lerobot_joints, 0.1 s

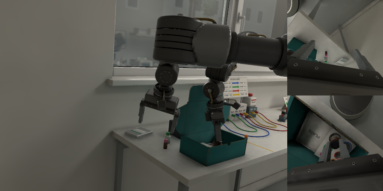R joints 99 -5 -120 91 -65 19 151, 449 -28 898, -17 -11 -98, -54 84 0, 23. L joints 95 44 -97 105 -68 -5 82, 571 257 978, 26 -19 -95, 91 39 17, 110. Torso joints 761. Base. Camera 57 988 1248, 61 -77 -18, -77 -63 7
{"right_j1.pos": 99.3, "right_j2.pos": -4.6, "right_j3.pos": -120.0, "right_j4.pos": 90.8, "right_j5.pos": -64.5, "right_j6.pos": 19.3, "right_j7.pos": 151.2, "right_grip.pos": 21, "left_j1.pos": 94.7, "left_j2.pos": 44.2, "left_j3.pos": -97.1, "left_j4.pos": 104.8, "left_j5.pos": -68.2, "left_j6.pos": -5.3, "left_j7.pos": 82.0, "left_grip.pos": 100, "t1.pos": 761.0, "forward.pos": 0.0, "left.pos": 0.0, "turn_left.pos": 0.0}

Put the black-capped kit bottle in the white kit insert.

{"right_j1.pos": 97.9, "right_j2.pos": -4.5, "right_j3.pos": -121.0, "right_j4.pos": 89.8, "right_j5.pos": -64.0, "right_j6.pos": 18.3, "right_j7.pos": 150.3, "right_grip.pos": 17, "left_j1.pos": 94.8, "left_j2.pos": 44.1, "left_j3.pos": -97.1, "left_j4.pos": 104.8, "left_j5.pos": -68.2, "left_j6.pos": -5.3, "left_j7.pos": 82.0, "left_grip.pos": 100, "t1.pos": 760.9, "forward.pos": 0.0, "left.pos": 0.0, "turn_left.pos": 0.0}
